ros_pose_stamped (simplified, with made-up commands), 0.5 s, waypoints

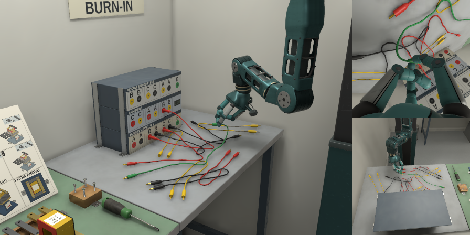R 371 -77 954, 47 30 -83, 63 54 56, 19, tips 0 30 106, 10 6 151, -10 6 151. Base. Camera -239 1079 1441, 55 -77 -34, -82 -58 -1
pose: {position: {x: 0.3706, y: -0.0773, z: 0.9540}, orientation: {x: 0.409, y: 0.864, z: 0.248, w: 0.157}}
gripper: {position: 0.0189}
thumb: {thumb_x: 0.0000, thumb_y: 0.0296, thumb_z: 0.1059}
index: {index_x: 0.0102, index_y: 0.0059, index_z: 0.1508}
middle: {middle_x: -0.0102, middle_y: 0.0059, middle_z: 0.1506}
base: {forward: 0.0000, left: 0.0000, turn_left: 0.000}

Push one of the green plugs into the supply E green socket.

pose: {position: {x: 0.3766, y: -0.2232, z: 0.9470}, orientation: {x: 0.497, y: 0.826, z: 0.219, w: 0.152}}
gripper: {position: 0.0196}
thumb: {thumb_x: 0.0000, thumb_y: 0.0295, thumb_z: 0.1061}
index: {index_x: -0.0108, index_y: -0.0061, index_z: 0.1348}
middle: {middle_x: 0.0107, middle_y: -0.0060, middle_z: 0.1347}
base: {forward: 0.0002, left: 0.0000, turn_left: 0.000}
